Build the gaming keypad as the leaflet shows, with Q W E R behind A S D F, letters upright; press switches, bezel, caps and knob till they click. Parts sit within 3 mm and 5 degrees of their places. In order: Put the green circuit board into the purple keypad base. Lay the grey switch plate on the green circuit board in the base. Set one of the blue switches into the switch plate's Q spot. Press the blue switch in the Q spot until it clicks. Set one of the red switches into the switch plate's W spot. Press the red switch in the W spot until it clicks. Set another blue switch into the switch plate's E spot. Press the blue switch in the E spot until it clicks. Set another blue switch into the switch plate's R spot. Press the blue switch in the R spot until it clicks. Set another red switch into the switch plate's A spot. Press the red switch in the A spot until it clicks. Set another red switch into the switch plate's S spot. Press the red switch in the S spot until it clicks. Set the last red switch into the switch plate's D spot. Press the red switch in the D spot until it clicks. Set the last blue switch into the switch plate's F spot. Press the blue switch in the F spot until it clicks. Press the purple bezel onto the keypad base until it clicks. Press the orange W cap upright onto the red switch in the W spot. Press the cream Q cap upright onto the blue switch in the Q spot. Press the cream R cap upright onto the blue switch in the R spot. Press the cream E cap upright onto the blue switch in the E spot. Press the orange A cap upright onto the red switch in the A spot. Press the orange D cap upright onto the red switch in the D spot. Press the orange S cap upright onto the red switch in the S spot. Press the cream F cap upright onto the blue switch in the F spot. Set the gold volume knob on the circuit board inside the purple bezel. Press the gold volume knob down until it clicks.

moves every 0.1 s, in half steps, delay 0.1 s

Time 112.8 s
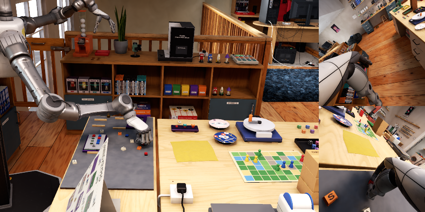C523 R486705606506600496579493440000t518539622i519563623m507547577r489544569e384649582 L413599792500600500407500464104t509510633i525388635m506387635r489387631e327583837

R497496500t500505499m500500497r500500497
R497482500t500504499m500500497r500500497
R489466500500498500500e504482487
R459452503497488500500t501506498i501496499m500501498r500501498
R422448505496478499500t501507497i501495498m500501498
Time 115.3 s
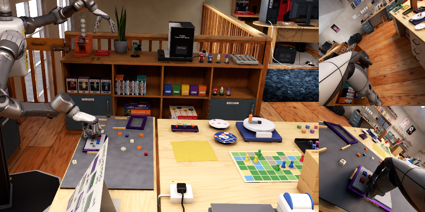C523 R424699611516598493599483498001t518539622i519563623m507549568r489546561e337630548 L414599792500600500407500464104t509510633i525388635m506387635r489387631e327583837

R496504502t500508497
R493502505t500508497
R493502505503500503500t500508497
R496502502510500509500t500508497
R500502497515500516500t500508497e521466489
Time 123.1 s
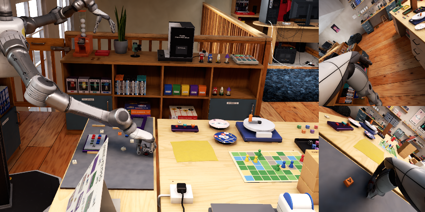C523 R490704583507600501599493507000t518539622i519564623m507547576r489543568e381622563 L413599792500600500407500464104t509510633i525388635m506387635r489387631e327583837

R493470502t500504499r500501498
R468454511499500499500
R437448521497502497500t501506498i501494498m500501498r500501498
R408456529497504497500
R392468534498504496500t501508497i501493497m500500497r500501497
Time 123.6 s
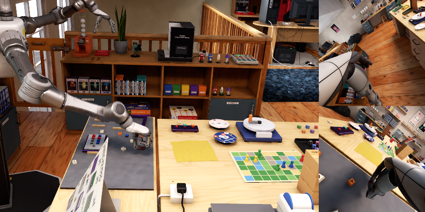C523 R486698585508600500599492507000t518539622i519564623m507547573r489544565e375617557 L414599792500600500407500464104t509510633i525388635m506387635r489387631e327583837

R384480537498506496500t501508497i501492497m500500497e429480462
R383488539498506496500e434486469
R381496540497504497500t501508497m500501498r500501498
R380500539497504497500
R380502539497504497500
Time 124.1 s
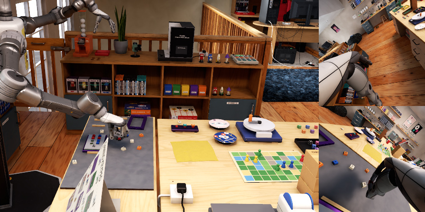C523 R455691595513599496599487502000t518539622i519563624m507548569r489546561e356612547 L413599792500600500407500464104t509510633i525388635m506387635r489387631e327583837

R384508537497506497500
R394516536497506497500e439538495
R406524531497504497500e448540501
R439528520499502499500
R472526510
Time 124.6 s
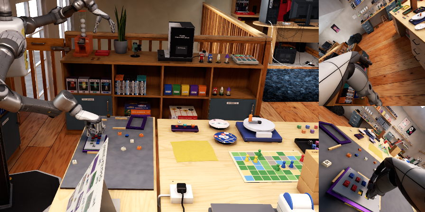C523 R427694604517598492599483498000t518539622i519563624m507548568r489546560e338620545 L413599792500600500407500464104t509510633i525388635m506387635r489387631e327583837

R490518505
R496506502
hold
hold
hold
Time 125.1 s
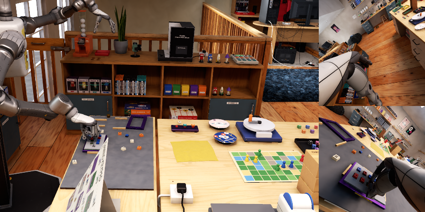C523 R423698605516598492599483498000t518539622i519563624m507548568r489546560e335624546 L414599792500600500407500464104t509510633i525388635m506387635r489387631e327583837

hold
R500502500
R500506500499500499500
R499506501
R497506500
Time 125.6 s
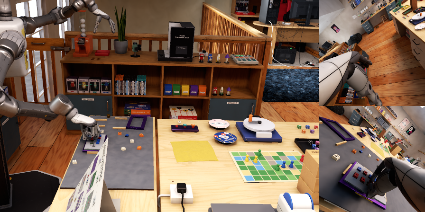C523 R424699605517598492599483498000t518539622i519563624m507548568r489546560e335625546 L414599792500600500407500464104t509510633i525388635m506387635r489387631e327583837

R494504503
R492502506503500500500
R493504505507500507500
R499504499512500514500
R503502494516500518500
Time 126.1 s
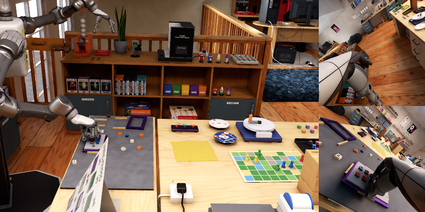C523 R423700606515599494599485497000t518540622i519564624m507548568r489546560e335625546 L413599792500600500407500464104t509510633i525388635m506387635r489387631e327583837

R504502493518500519500
R503502494512500514500
hold
hold
Rt501506498i501495498
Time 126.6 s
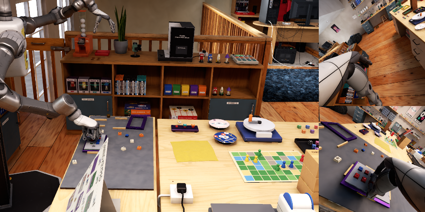C523 R423700605503600505600497497000t518539622i519563623m507548568r489546560e339617544 L413599792500600500407500464104t509510633i525388635m506387635r489387631e327583837

Rt500502499i500498499
Rt500499500i500501500
hold
Rt500499500i500502500
Rt500499500
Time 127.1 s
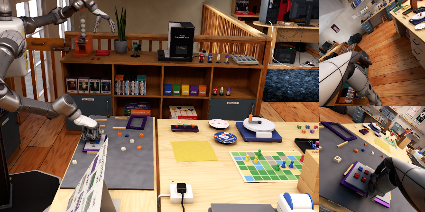C523 R423700605503600505600497497002t517538623i519563623m507548568r489546560e339617544 L413599792500600500407500464104t509510633i525388635m506387635r489387631e327583837

Rt499497500i499505501
Rt500496500i499507501
Ri499508501
Ri499508502
Ri499507502
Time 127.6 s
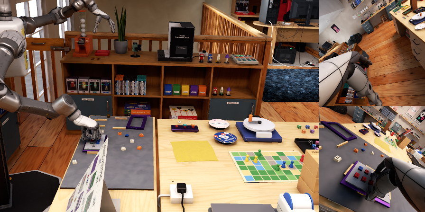C523 R423701605503600505600497497008t517534623i519566622m507548568r489546560e339617544 L413599792500600500407500464104t509510633i525388635m506387635r489387631e327583837

R500496500
R500490500i498507503
R506482500498502496500i498506502e507490498
R510476501497502489500
R516482504492500479500i500499500m500499503r500499503
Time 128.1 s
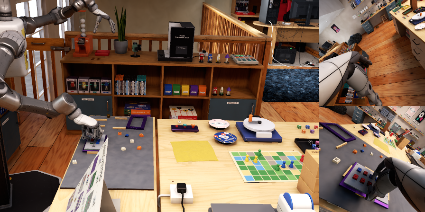C523 R424698605505600505600495496011t517533623i517573625m507548568r489546560e339616544 L414599792500600500407500464104t509510633i525388635m506387635r489387631e327583837

R519492503489500474500i501495499m500499506r500499506
R513504504494500480500m500498508r500497507
R503512503m500499507r500498507
R499518501m500500506
R497524500m500500502r500500503
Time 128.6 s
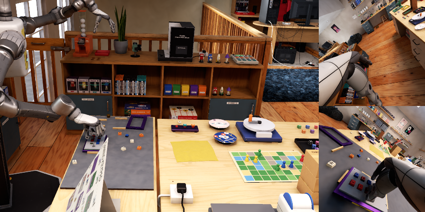C523 R428697606519598500598481497007t517534621i518569624m507546577r489543569e335625546 L413598792500600500407500464104t509510633i525388635m506387635r489387631e327583837

R499524499t500498502m500501502
R500518500500502500500
R501502499t499496504
R501488499
R500488500t499496504
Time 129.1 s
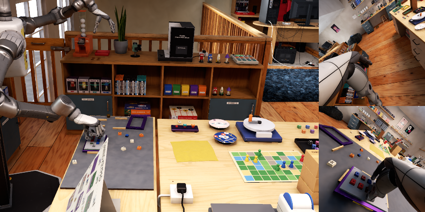C523 R428698606519598500598481496007t517535621i518569624m507547579r489543571e335626546 L413599792500600500407500464104t509510633i525388635m506387635r489387631e327583837

hold
Rt500500499
hold
Rt501501498
hold
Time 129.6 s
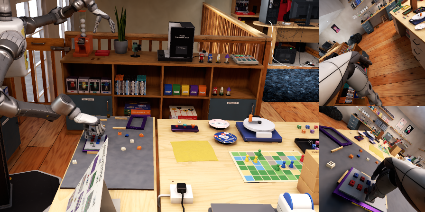C523 R428697606519598499598481496010t517532623i518569624m507547580r489543571e335625546 L413598792500600500407500464104t509510633i525388635m506387635r489387631e327583837

R500498500r500500501
hold
R499496499m500500501
hold
hold
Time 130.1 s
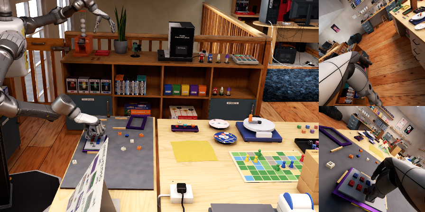C523 R428697605519598499598481496009t517533622i518569624m507547580r489543571e335625546 L413599792500600500407500464104t509510633i525388635m506387635r489387631e327583837

hold
R500488503500502500500t499496500i499503500e511492500
R502478504500506500500i499504500e516492501
R513476512499524501500e533520511
R525482520500544503500e554562533
R537488528500560503500t500499500e572600558
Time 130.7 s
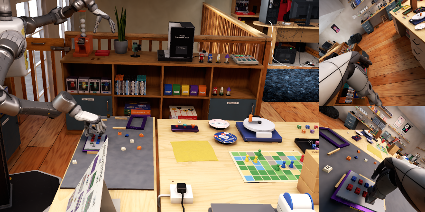C523 R430693606519598498597481488015t516529622i517573624m507547580r489543571e338625547 L413598792500600500407500464104t509510633i525388635m506387635r489387631e327583837

R542492534500570506500e588620584
R544492538500574506500e598618604
R541494538500572506500e597604613
R532496530500554503500e576572595
R519498520500536503500e552542567
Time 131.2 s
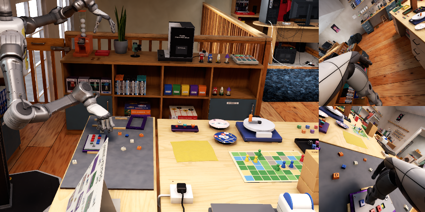C523 R441692614512599491574485434016t516528622i517573624m507547580r489543571e358652568 L414599792500600500407500464104t509510633i525388635m506387635r489387631e327583837

R515498514500528503500
R515496514501526501500e542518546
R521496527503522500500e589436501
R521502525501532501500e643340469
R526502510500550503500e655318494
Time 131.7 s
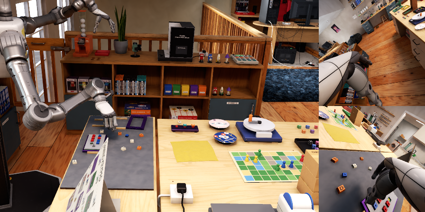C523 R446692620508599490553488416016t516528622i517573624m507547580r489543572e373654578 L413598792500600500407500464104t509510633i525388635m506387635r489387631e327583837

R533500509503564506500e632364540
R538498521506570505500e606412568
R539500528506572503500e585446579
R540504531506570500500e567472581
R537512528504562501500e547496576
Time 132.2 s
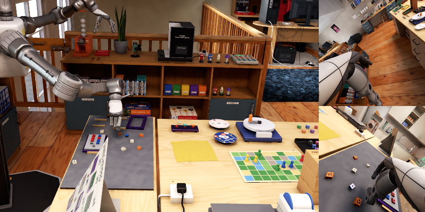C523 R455693625501599490500490401016t516528622i517573624m507547580r489543572e405623587 L414599792500600500407500464104t509510633i525388635m506387635r489387631e327583837

R526516519504544501500
R516516509504524501500
R506508503
hold
hold
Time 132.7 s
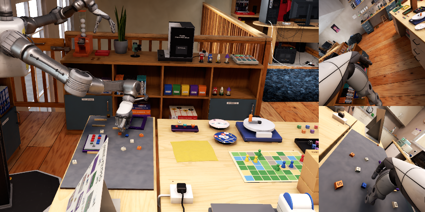C523 R462697629497600493466493406016t516528622i517573624m507547580r489543572e411624599 L414599792500600500407500464104t509510633i525388635m506387635r489387631e327583837

hold
hold
R499502499i500499500
R501516499500496497500t501504500i501496500
R507530495500490497500t501505500i501495500
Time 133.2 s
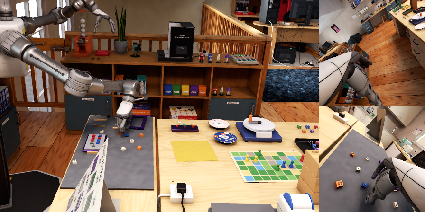C523 R462698629497600494467493406016t516528622i517573624m507547580r489543572e411624599 L413599792500600500407500464104t509510633i525388635m506387635r489387631e327583837

R506532497i501495500
R501526499t501505500i500495500
R499514499t501505500i500495500
Ri501495500
Rt501505500i501494500
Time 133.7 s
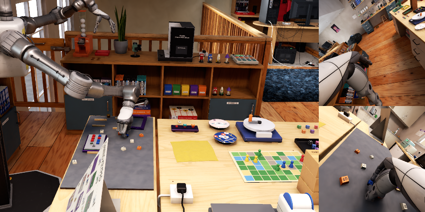C523 R463705629498600493471493405004t517536622i518565624m507547580r489543572e411628600 L414599792500600500407500464104t509510633i525388635m506387635r489387631e327583837

Rt501504500i501494500
Rt500502499i500498498m500500499
Rt500504498i500495496m500500497r500500498
Rm500500496r500500497
Rt501506498i501495498r500500497
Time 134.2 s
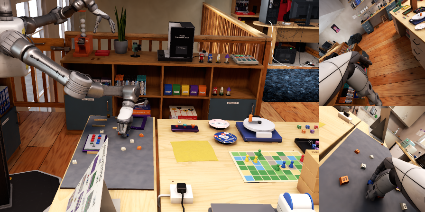C523 R463704629498600493471493405001t518537622i519562623m507547578r489543571e410628600 L413599792500600500407500464104t509510633i525388635m506387635r489387631e327583837

R497496500m500500497r500500497
R497484500m500500497r500500497
R494468497499496499500t500505499m500500497
R482458487497476500500t500505499r500501498
R466456475497456503500
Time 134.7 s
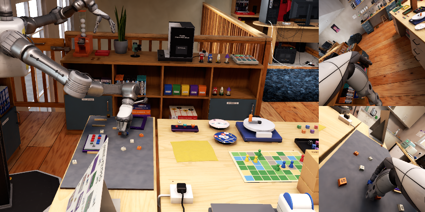C523 R463700628499600493474493404001t518538622i519562623m507547574r489543566e410626599 L414599792500600500407500464104t509510633i525388635m506387635r489387631e327583837

R452466464497440503500
R446476458497432503500e464450421
R443484458497428503500e457446420
R445488460496428502500e453450427
R445492460496430502500
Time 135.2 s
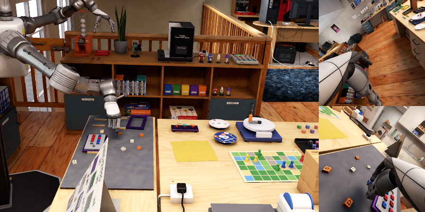C523 R450693618502599490532489406001t518538622i519562624m507547573r489544565e402614579 L413598792500600500407500464104t509510633i525388635m506387635r489387631e327583837

R443494458496428502500t501506498i501494498m500501498r500501498
R442496457496428499500
R443498458496428499500t501508497i501493497m500500497r500501497
R443502458497428497500t501508497i501492497m500500497
R443506458497428497500
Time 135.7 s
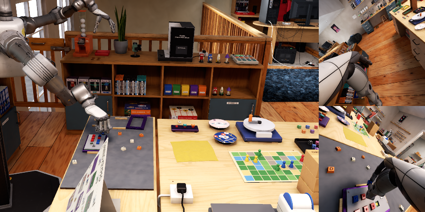C523 R435692608509599488584485447001t518538622i519562624m507548571r489546563e384599560 L413598792500600500407500464104t509510633i525388635m506387635r489387631e327583837

R446510458497432497500t501508497m500501498r500501498
R450516462500438497500
R465524473501458499500
R481526485500478500500
R495516493
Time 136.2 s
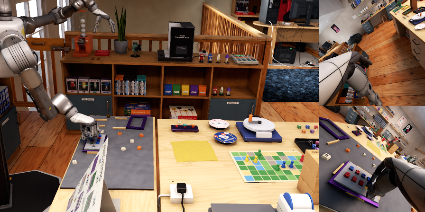C523 R424697599517598492598483495001t518538622i519562624m507549568r489547560e369585551 L413598792500600500407500464104t509510633i525388635m506387635r489387631e327583837

hold
R500498500
hold
hold
hold
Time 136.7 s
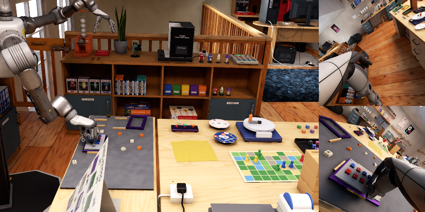C523 R424698599517598492598483497001t518538622i519562624m507549568r489547560e369586551 L413599792500600500407500464104t509510633i525388635m506387635r489387631e327583837

R500500497
R500502494500498500500
R500502497
R499502499
R497504500
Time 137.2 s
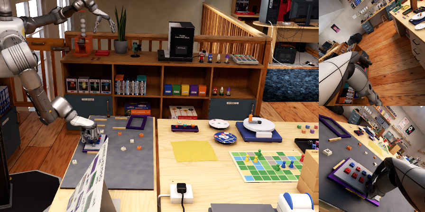C523 R424699598517598492599483497001t518538622i519562624m507549568r489547560e369586551 L414599792500600500407500464104t509510633i525388635m506387635r489387631e327583837

R497504500
R494502503
R492502506501500501500i501494497e506502503
R493504505506500505500t501505498i501496498m500500501r500499501e506494503
R500506500512500514500t501506498m500499502r500499502
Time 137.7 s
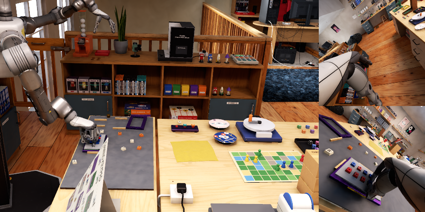C523 R424700599516598493599484497001t518538622i519562624m507549568r489547560e370587551 L413599792500600500407500464104t509510633i525388635m506387635r489387631e327583837

R504504496518500519500t501506498i501494497
R503504494519500520500
R503504494512500514500t501505499i500496499m500500501r500500501
Rt501506498i500495499
Rt501507498
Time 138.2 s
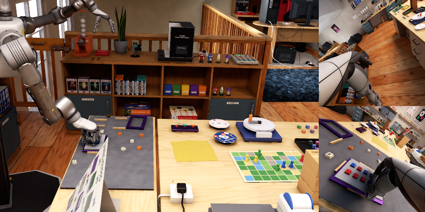C523 R424700598503600506600497496001t518538622i519562623m507548570r489546562e369582552 L413598792500600500407500464104t509510633i525388635m506387635r489387631e327583837

Rt501508497i501494498m500500499r500500499
Rt501507498i501496498
Rt500502499i500499499r500500499
Rt500499500i500501500m500500501r500500501
hold
